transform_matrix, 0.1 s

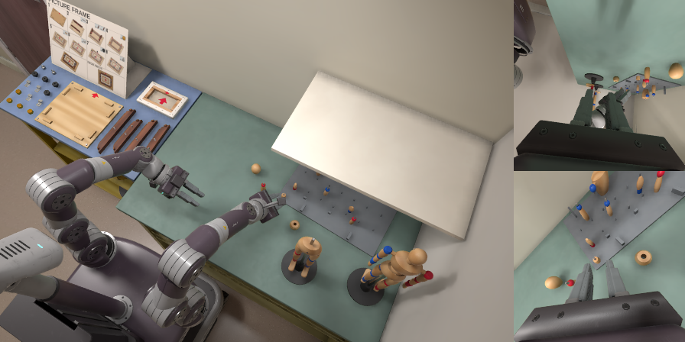R 499 -279 100, 67 -21 -72, -51 -82 -24, 26. L 351 -55 169, 5 -82 -58, 100 6 0, 25. Base. Camera 56 -439 1284, 39 21 -90, 49 -87 0
right matrix: 0.538 -0.515 0.667 0.499 -0.530 -0.823 -0.207 -0.279 0.655 -0.242 -0.715 0.100; gripper: 0.026
left matrix: -0.039 0.998 0.051 0.351 0.576 0.065 -0.815 -0.055 -0.817 -0.002 -0.577 0.169; gripper: 0.025
base: 0.000 0.000 0.000

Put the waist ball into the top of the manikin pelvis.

right matrix: 0.504 -0.646 0.574 0.485 -0.568 -0.748 -0.343 -0.296 0.651 -0.153 -0.744 0.085; gripper: 0.054
left matrix: -0.039 0.998 0.052 0.350 0.576 0.065 -0.815 -0.056 -0.817 -0.002 -0.577 0.169
